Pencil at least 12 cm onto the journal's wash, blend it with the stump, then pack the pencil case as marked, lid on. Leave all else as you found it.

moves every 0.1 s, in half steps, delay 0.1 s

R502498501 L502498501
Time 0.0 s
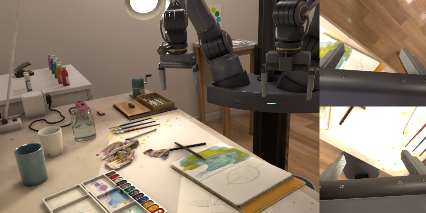C519 R510580518500600500412500548110e519487588 L585578475500600500588500452110e641485519

B502503497
B506509488
B513519475
B520528462
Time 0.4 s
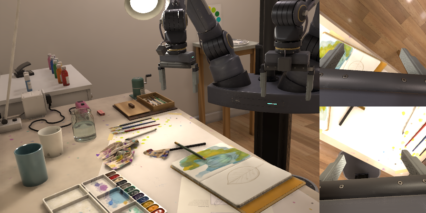C519 R510579518500600500413500550110e520487588 L584577473500600500586500450110e640485517

B526537450
B531543441
B536548434
B539552428
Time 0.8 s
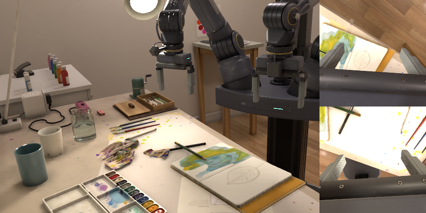C519 R507579515500600500422500562110e526487584 L573578460500600500578500437110e636486498

B541555423
B541555423
B542555424
B539551429
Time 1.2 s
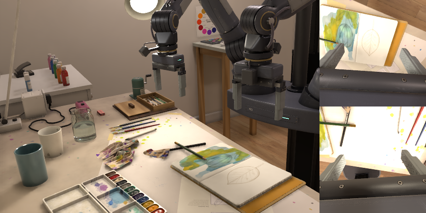C519 R501579514500600500438500578110e535487576 L554578445500600500562500422110e624486469

B536548433
B531543441
B526537450
B520528461
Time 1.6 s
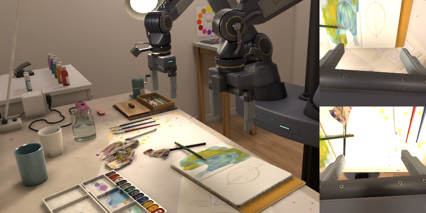C519 R497579513500600500453500588110e542487568 L536578436500600500547500412110e608485445

B513519474
L501498506 B506509487
hold
hold
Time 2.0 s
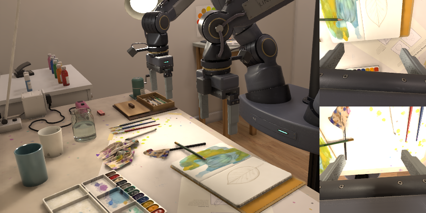C519 R495579513500600500459500591110e544487564 L529578434500600500541500409110e600485436

hold
R500500500
hold
hold
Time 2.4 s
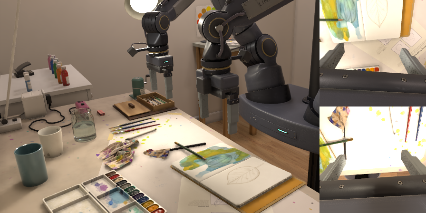C519 R495580513500600500459500591110e544487564 L529578434500600500541500409110e600485437

R492508504500496500460 L500502507500490500460
R481520509500492500460 L497506515500478500460
R462538515500486500460 L494510525500464500460
R446550520499482502460 L492514536500450500500
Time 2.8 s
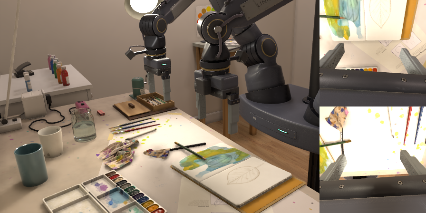C519 R492582514500600500455500589099e542488564 L528579436500600500550500414110e599486437

R437562526499480502460 L490518542500442500460
R440566526500482500460 L488518541500440500460
R446572523500486500460 L488518541500438500460
R456570517499492502471 L488516541499438502464
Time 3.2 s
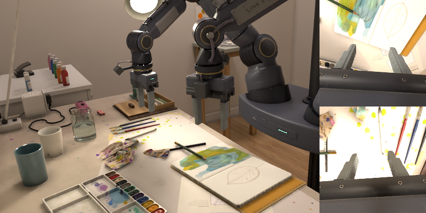C519 R479596519501600500444500583050e532495562 L526582444500600500581500441057e595486442

R468556514 L490516542499438502500
R480536508 L490516542500438500500
R490516503 L491518540500438500500
R499504502 L489518539500438500500
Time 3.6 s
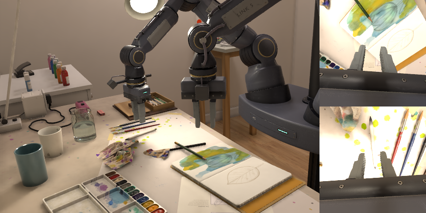C519 R473606522500600500442500581029e525503561 L523586453501600500598499481028e590486449

L490518542500438500500
L488518541500440500500
L488522541500442503500
L490528542500448503500
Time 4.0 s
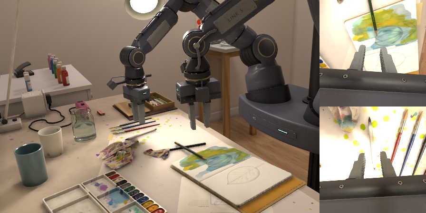C519 R473607522500600500442500581029e525503561 L520590461501600500597499525028e586487457

L490542542500460500500
L490554542500474500500
L491552533500486500500
L495538524
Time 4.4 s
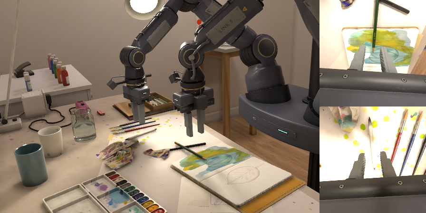C519 R473607522500600500442500581029e525503561 L518600470500600500587500549028e579491465

L499518512
hold
hold
hold
L501500498
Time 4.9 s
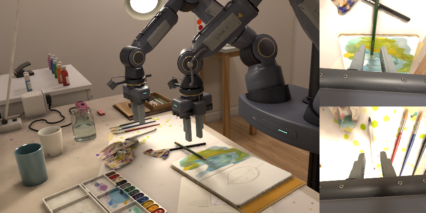C519 R473607522500600500442500581029e525503561 L517604472500600500587500550028e576493468

hold
R504496498
hold
L503498500
hold
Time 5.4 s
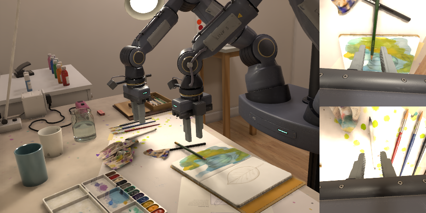C519 R473606522500600500442500581029e525503561 L517604472500600500587500550028e576493468

hold
R502514501 L503514500
R503532502 L503532500
R504552501 L504552501
R503558500500498500500 L504558501
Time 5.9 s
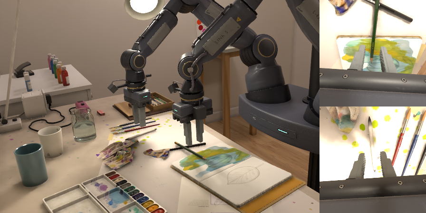C519 R473611522500600500442500581029e524504561 L517608472500600500587500550028e574495468

R503546500 L504548501502502501500
R502528501 L503530500
R503510500502500501500
R503502500 L503502500
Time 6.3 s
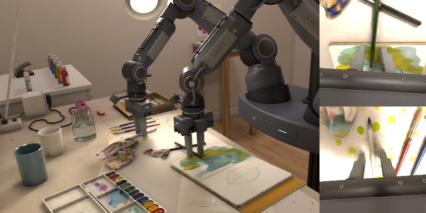C519 R473620522500600500441500581029e520509559 L518617472500600500587500549028e570499468

hold
R502498501500500500472 L503498500500500500472
hold
hold
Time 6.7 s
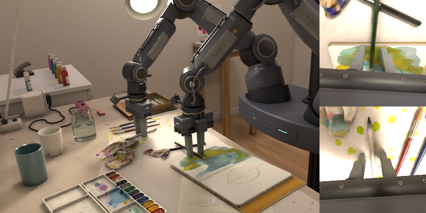C519 R473620522500600500441500581029e520509558 L518617472500600500587500549028e569499468

L501500498
hold
hold
hold
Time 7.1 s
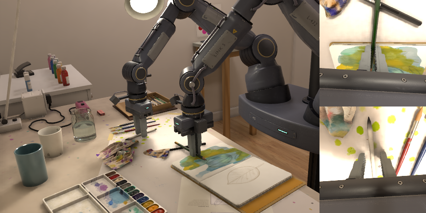C519 R473620522500600500441500581029e520509558 L517617472500600500587500549007e569499468

hold
hold
hold
hold
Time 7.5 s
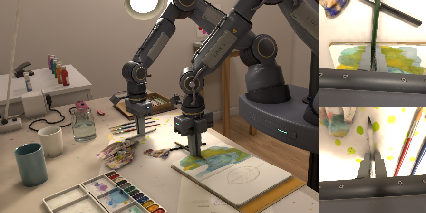C519 R473620522500600500441500581007e520509558 L518617472500600500587500549006e569499468

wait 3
R501486498 L503486500
R504472498 L504472501500502500500
R508452499500502500500 L510460503504512498500
R522442501502502497500 L521460505510526497500
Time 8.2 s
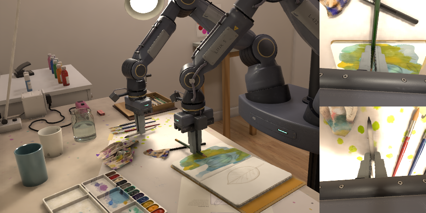C519 R474616522500600500441500581007e521508559 L518614472500600500588500548006e571498468

R550444499505504489500 L533472509516542494500
R583458498510508483500 L543484512523554492500
R604470499511510478500 L548492512526560491500e506506426
R616474500513510475500 L551492512527562490500
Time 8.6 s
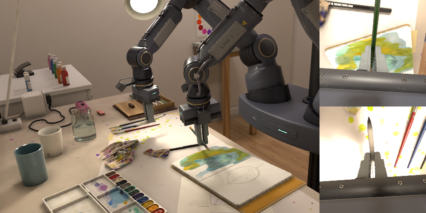C519 R485606522508600505445501583007e527501560 L525609474507599512598491517006e575495459

R617474498513510475500 L551494512526562491500
R617476498513512475500 L551492512526560491500
R622474499513512475500e520482502 L551492512526562491500
R622474499514512473500 L552492510524562490500
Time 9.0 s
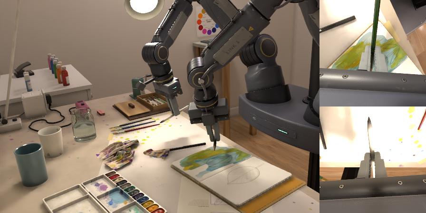C519 R509601521526596512452502588007e533495559 L535607477521595524595486472006e576497447

R617474498513512475500 L552492510524562490500
R617474498513512475500 L550492509524562490500
R617474498513510475500 L551492507526562491500
R612474499513510475500 L551492507526562491500
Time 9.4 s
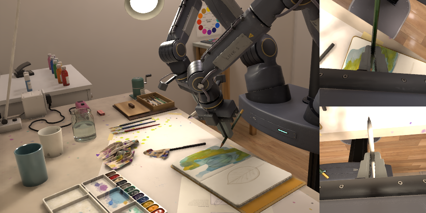C519 R533596521543588518460501591007e538491560 L545606479539588526572489431006e575500440

R587480499510508480500 L548496505523556492500
R560486499507506487500 L541500505520550492500
R531492498503504492500 L529510504513534495500
R513496499 L516518502507518497500
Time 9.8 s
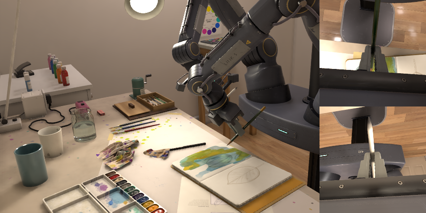C519 R549592521554581521464500593007e540489559 L554605480553582522540499408006e573503438

L507520500
L502514501500502500500
L502508501
hold
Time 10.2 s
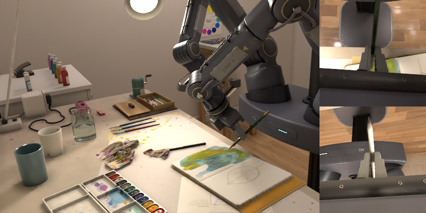C519 R550592521556581521465500594007e540489559 L555609480555581521535500406006e570506438

hold
hold
hold
hold
L503498500
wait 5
L502500501
hold
L502502501
hold
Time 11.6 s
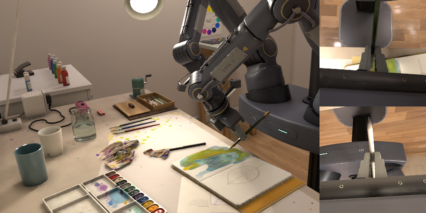C519 R550592521555581521465500594007e540489559 L556610480555581521535500406006e570506438

hold
L501500498
L500500497
L497502498
L492502497
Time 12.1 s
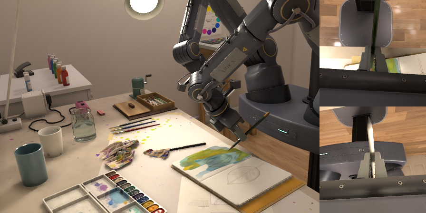C519 R550592521555581521465500594007e540489559 L555610479555581521535500407006e570507438

L485502494
L480500493
L479500492
L481500492
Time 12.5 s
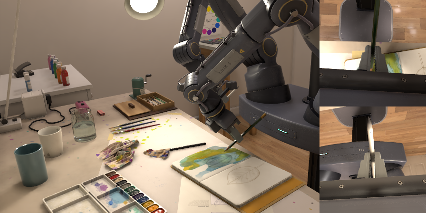C519 R550592521555581521465500594007e540489559 L551610478555581521535500406006e568508438

L480500490
L480500490
L480500493
L480500493
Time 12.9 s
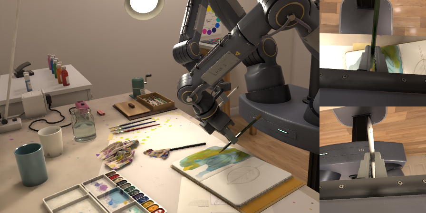C519 R550592521555581521465500594007e540489559 L547610476555581521536500407006e567510438

L480500493
L479500492
L481500492
L481500492
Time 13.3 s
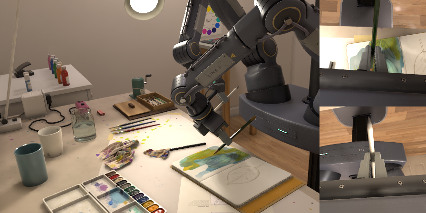C519 R550592521555581521465500594007e540489559 L543610475555581521535500406006e566512438

L481500492
L479500492
L480500493
L480500493
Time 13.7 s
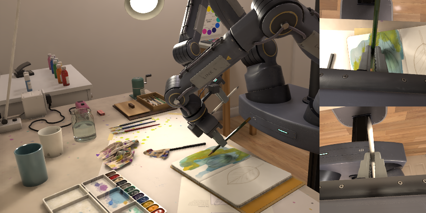C519 R550592521555581521465500594007e540489559 L538610473555581521536500407006e564514439

L479500492
L479500492
L481500492
L481500492
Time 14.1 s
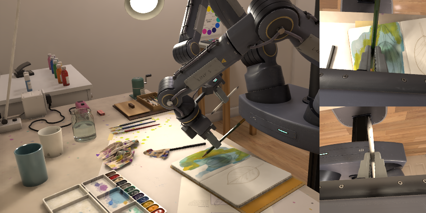C519 R550592521555581521465500594007e540489559 L533610471555581521535500406006e562517439

L480500490
L481500492
L481500492
L479500492
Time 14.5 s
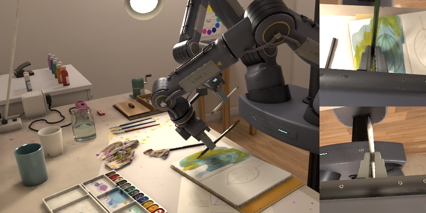C519 R550592521555581521465500594007e540489559 L529610470555581521535500407006e560519440

L480500493
L480500493
L481500492
L481500492
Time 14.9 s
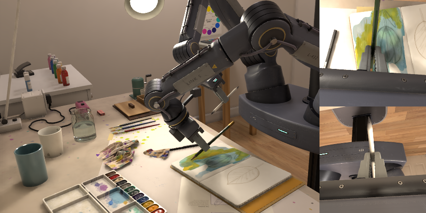C519 R550592521555581521465500594007e540489559 L525610468555581521536500407006e559522441

L481500492
L483500493
L488500496
L492500497
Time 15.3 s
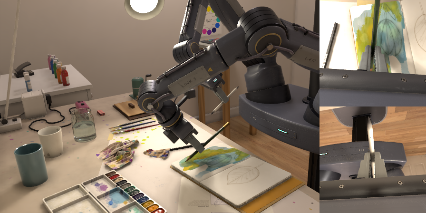C519 R550592521555581521465500594007e540489559 L521610467555581521536500407006e557525441

hold
hold
hold
L503488500
L504474498
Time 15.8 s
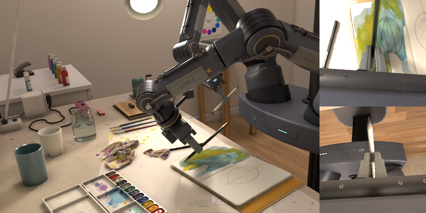C519 R550592521555581521465500594007e540489559 L520610466555581521535500406006e556526442

R504502491 L514458488
R508504476 L525452471
R511510447 L543458447501500498500
R517518421 L559466429
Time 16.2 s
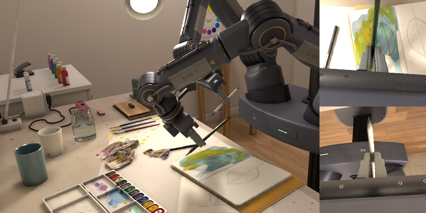C519 R550593519556581521465500594007e540490557 L522603464555581521535500407006e560520440

R520522406499500502500 L566472419
R522522400 L568472416
R522522400 L567474417
R522524405 L563474422
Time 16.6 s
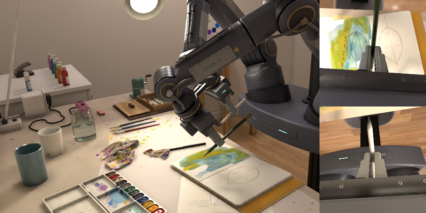C519 R554597501555581521464500593007e535495543 L535597448555581521536500407006e571511430

R519524415 L552480439
R515524434 L532486462
R509526460 L517492483
R504524484
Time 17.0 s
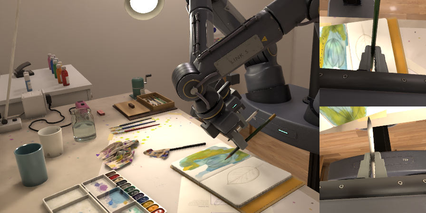C519 R558602483555581521464500593007e533502528 L545593435555581521536500407006e580505425

R501518498
R502514501
hold
hold
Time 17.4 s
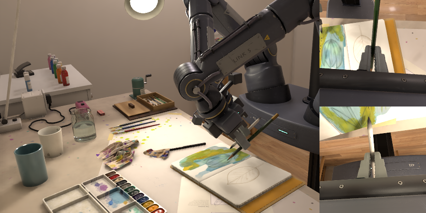C519 R558606480555581521465500594007e533505525 L546593434555581521535500406006e580505425

hold
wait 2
R499500504
L500498503
hold
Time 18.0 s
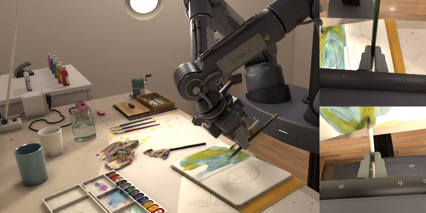C519 R558607481555581521465500594007e532505525 L546593434555581521535500406006e580505425

R502498501
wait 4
R502500501
hold
R500502503
hold
hold
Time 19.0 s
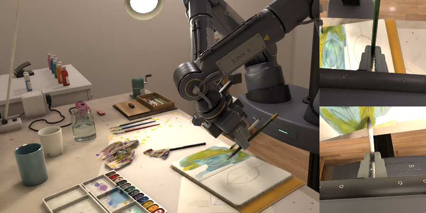C519 R558607481555581520465500594007e532505525 L546593434555581521535500406006e580505425

R502500501
R498500499
R494500498
R488500496
R484500496
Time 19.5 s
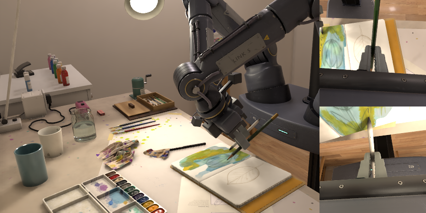C519 R557607480555581521465500594007e532506525 L546593434555581521535500406006e580505425

R480502493
R480502493
R479500492
R477500494
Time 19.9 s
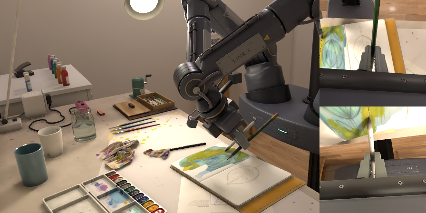C519 R554607479555581521464500593007e531507524 L546593434555581521535500406006e580505425

R479500495
R480500493
R480500493
R480500493
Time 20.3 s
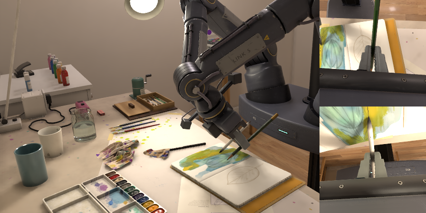C519 R548607477555581521465500594007e530509523 L546593434555581521535500406006e580505425

R480500493
R480500493
R480498493
R481500492
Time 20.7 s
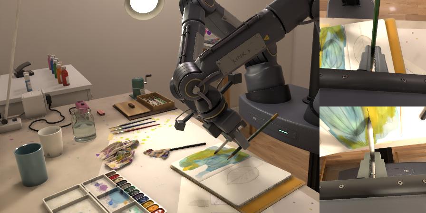C519 R544607476555581521465500594007e529511523 L546593434555581521535500406006e580505425

R481500492
R480500493
R480500493
R482500494
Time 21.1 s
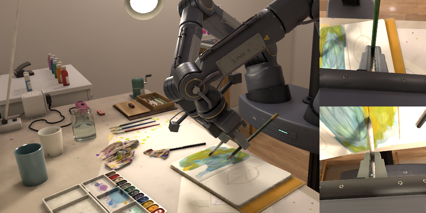C519 R540607474555581521465500594007e528513522 L546593434555581521535500406006e580505425

R480500493
R479500495
R479500495
R480500493
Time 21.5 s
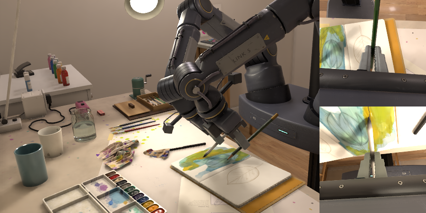C519 R536607472555581521465500594007e527515521 L546593434555581521535500406006e580505425

R480500493
R480500493
R480500493
R480500493
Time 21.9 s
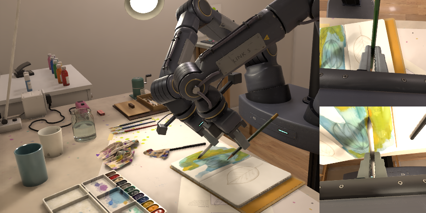C519 R532607471555581521465500594007e526518519 L546593434555581521535500406006e580505425

R480500493
R482500494
R482500494
R480498493
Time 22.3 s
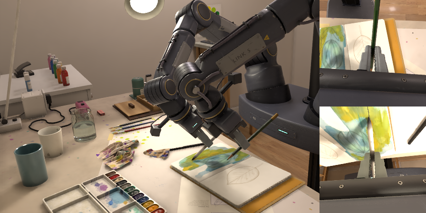C519 R527607469555581521465500594007e525520518 L546593434555581521535500406006e580505425

R480500493
R481500492
R481498492
R482500494
